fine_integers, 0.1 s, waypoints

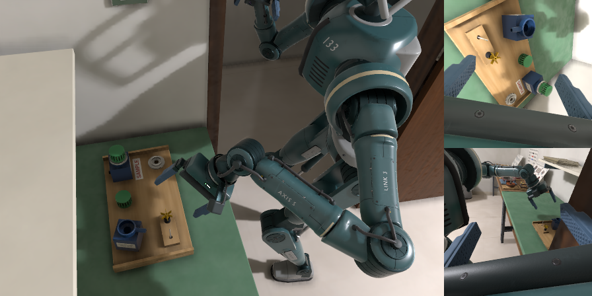R 292 -131 382, -3 100 -7, 93 5 35, 110. L 457 377 193, 65 -1 -76, 73 -27 63, 110. Base. Camera 378 843 918, -1 -65 -76, -100 -4 5
29159,-13086,38188,-10337,-15417,-14048,11000,45671,37665,19349,20813,15627,7556,11000,0,0,0

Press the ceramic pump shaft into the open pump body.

29148,-13089,38165,-10338,-15417,-14048,11000,45588,38449,18446,24636,11962,9649,11000,29,35,0
